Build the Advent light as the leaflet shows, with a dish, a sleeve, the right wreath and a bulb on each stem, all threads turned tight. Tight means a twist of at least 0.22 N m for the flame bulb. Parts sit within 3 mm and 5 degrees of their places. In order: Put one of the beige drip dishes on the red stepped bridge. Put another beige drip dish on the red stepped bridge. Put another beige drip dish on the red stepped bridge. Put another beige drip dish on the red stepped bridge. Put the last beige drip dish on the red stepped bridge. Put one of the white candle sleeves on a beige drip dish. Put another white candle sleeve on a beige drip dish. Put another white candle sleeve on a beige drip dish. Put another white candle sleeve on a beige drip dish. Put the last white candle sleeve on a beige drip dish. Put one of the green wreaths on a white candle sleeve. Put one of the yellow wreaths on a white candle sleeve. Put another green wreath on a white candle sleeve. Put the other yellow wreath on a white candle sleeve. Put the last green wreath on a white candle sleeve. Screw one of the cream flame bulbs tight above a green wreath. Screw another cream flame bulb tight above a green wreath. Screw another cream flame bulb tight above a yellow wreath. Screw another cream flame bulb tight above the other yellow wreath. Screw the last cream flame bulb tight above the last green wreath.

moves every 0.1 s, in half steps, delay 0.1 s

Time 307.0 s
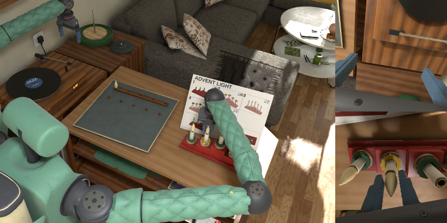C543 R568803541500600500599500483026e589754416 L382768679500600500413500550110e294740591

R500498497501392502500e501506513
R499496498501392502500
R499496498500394500500
R500500497500394500500e499504514
R502498499500394500500
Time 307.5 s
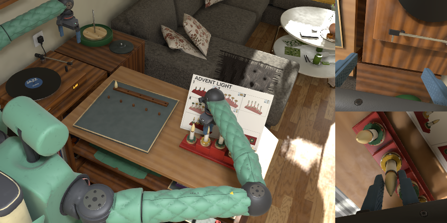C543 R568803541500600500566500575026e590755416 L382768679500600500413500550110e294739591

R500496497500394500500
R499496498500394500500
R499498498500392500500e501504510
R499498498500416500500
R500496497500460500500
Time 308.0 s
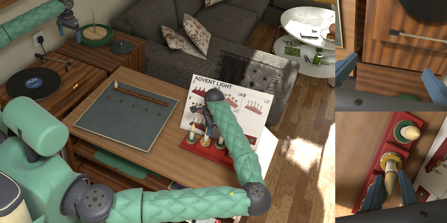C543 R568803541500600500474500596026e590756416 L382768679500600500413500550110e294739591

R500498497500490500500
hold
R499498498500500500483
hold
hold
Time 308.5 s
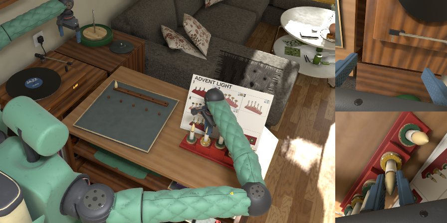C543 R568803541500600500464500593018e590756416 L382768679500600500413500550110e294739591

hold
R500498497500526500500
R500498497500568500500
R500498497500598500500e499496511
R499498498500606500500
